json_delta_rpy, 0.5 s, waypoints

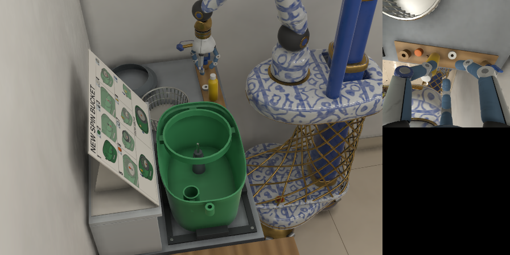R 378 -68 140, 0 2 -100, -37 -93 -2, 41, tips 0 -28 146, 25 14 147, -24 15 147. Base. Camera 592 1432 1386, -7 -69 -72, -99 14 -4

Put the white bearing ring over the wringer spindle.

{"arm": {"position": {"x": -8.2, "y": -21.6, "z": -55.0}, "rotation": {"roll": -0.5, "pitch": 0.2, "yaw": -1.8}, "thumb": {"thumb_x": 0.0, "thumb_y": 0.5, "thumb_z": 0.3}, "index": {"index_x": -0.1, "index_y": -0.1, "index_z": 0.0}, "middle": {"middle_x": 0.1, "middle_y": 0.6, "middle_z": -0.1}}}
